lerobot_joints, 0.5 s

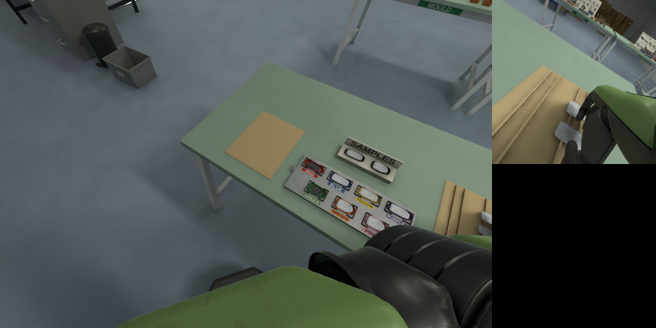R joints -55 69 35 27 117, 67 -783 21, 2 7 -100, 57 -82 -4, 22, tips 16 21 106, 17 72 107, 6 44 74, -10 40 66. Torso joints 717. Base. Camera 116 -21 675, 52 -16 -84, -29 -96 0
{"j1.pos": -55.4, "j2.pos": 69.0, "j3.pos": 34.7, "j4.pos": 27.4, "j5.pos": 117.1, "grip.pos": 23, "thumb_x.pos": 16.3, "thumb_y.pos": 20.8, "thumb_z.pos": 106.2, "index_x.pos": 16.6, "index_y.pos": 72.5, "index_z.pos": 107.2, "middle_x.pos": 6.0, "middle_y.pos": 43.8, "middle_z.pos": 74.3, "ring_x.pos": -9.8, "ring_y.pos": 40.2, "ring_z.pos": 65.8, "t1.pos": 716.9, "forward.pos": 0.0, "left.pos": 0.0, "turn_left.pos": 0.0}

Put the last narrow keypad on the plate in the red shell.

{"j1.pos": -53.3, "j2.pos": 67.6, "j3.pos": 35.4, "j4.pos": 24.1, "j5.pos": 114.3, "grip.pos": 23, "thumb_x.pos": 16.4, "thumb_y.pos": 21.4, "thumb_z.pos": 106.3, "index_x.pos": 16.1, "index_y.pos": 71.9, "index_z.pos": 107.1, "middle_x.pos": 5.7, "middle_y.pos": 44.0, "middle_z.pos": 73.7, "ring_x.pos": -9.8, "ring_y.pos": 40.4, "ring_z.pos": 65.9, "t1.pos": 714.4, "forward.pos": 0.0, "left.pos": 0.0, "turn_left.pos": 0.0}
